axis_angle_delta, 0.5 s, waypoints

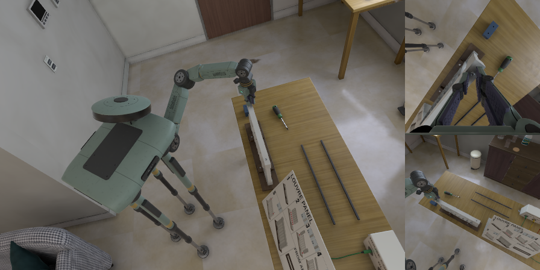R 602 -347 1069, 0 0 -100, 96 -28 0, 15. Base. Camera -238 -848 2170, 40 47 -79, 47 -84 -26

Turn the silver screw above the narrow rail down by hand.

position: 0.1 0.0 -0.1; rotation: 0.00 0.03 1.00 6.1; gripper: 0.0
base: 0.0 0.0 0.0
